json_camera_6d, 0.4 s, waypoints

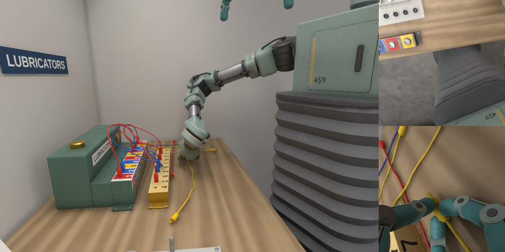R -10 137 980, -12 45 88, 13 89 -44, 11, tips 0 -18 146, 10 -1 141, -13 2 144. L 116 -247 443, 3 97 23, -40 -20 89, 142, tips 0 82 147, 71 -41 147, -71 -41 147. Base. Camera 384, -3 -97 -23
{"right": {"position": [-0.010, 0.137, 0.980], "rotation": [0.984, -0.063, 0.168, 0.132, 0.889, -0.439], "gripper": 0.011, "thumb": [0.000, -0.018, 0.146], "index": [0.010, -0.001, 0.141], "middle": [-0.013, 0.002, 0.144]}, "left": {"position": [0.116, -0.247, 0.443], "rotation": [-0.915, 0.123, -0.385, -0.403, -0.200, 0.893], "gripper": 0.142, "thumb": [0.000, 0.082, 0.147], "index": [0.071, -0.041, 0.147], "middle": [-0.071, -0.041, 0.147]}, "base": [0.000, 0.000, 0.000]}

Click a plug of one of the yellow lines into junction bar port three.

{"right": {"position": [-0.011, 0.100, 0.972], "rotation": [0.984, -0.062, 0.167, 0.130, 0.889, -0.439], "gripper": 0.000, "thumb": [0.000, -0.016, 0.146], "index": [-0.007, -0.003, 0.131], "middle": [0.006, -0.002, 0.134]}, "left": {"position": [0.116, -0.247, 0.443], "rotation": [-0.915, 0.123, -0.385, -0.403, -0.200, 0.893], "gripper": 0.142, "thumb": [0.000, 0.082, 0.147], "index": [0.071, -0.041, 0.147], "middle": [-0.071, -0.041, 0.147]}, "base": [0.000, 0.000, 0.000]}
